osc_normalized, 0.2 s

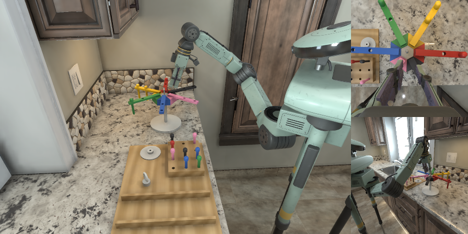R 728 18 241, 26 18 -95, 58 -81 0, 30. Base. Camera 146 832 654, 49 -70 -52, -82 -57 -2

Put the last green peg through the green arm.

[-0.228, 0.195, -0.042, 0.008, 0.007, 0.032, 0.49, 0.000, 0.000, 0.000]
